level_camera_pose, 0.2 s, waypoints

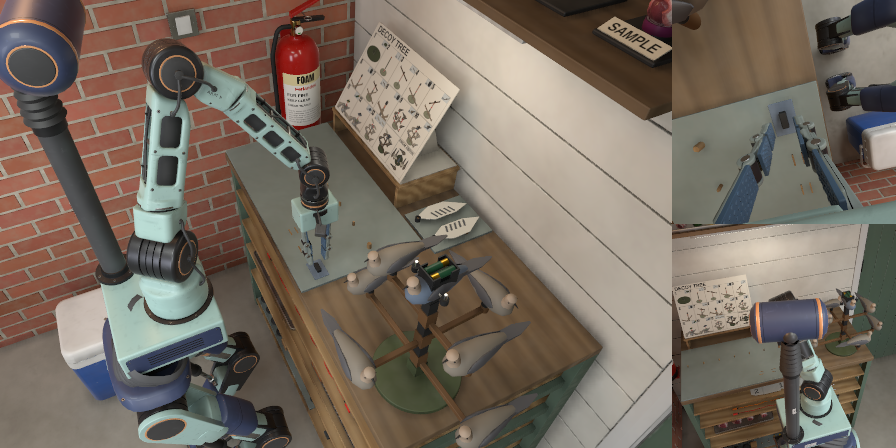R -47 1018 884, 0 100 0, -90 0 -43, 30. Base. Camera 1092, 0 72 70, 100 0 0
R488754471500600500410500457030 B500500500

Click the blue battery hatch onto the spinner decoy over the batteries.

R488755471500600500410500456030
